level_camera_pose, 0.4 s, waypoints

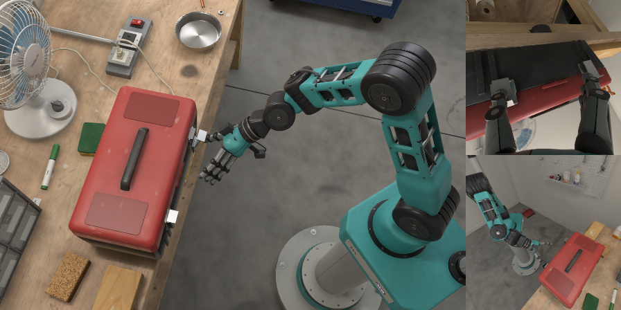R -30 999 456, -73 64 -24, 7 -27 -96, 106, tips 0 -64 122, 19 62 123, 0 62 123, -19 62 123. Camera 1152, 3 91 42, 100 -3 0
R492750364427564476507473404106t500500500i500500500m500500500r500500500

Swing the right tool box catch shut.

R489749365427564476507473404106t500499500
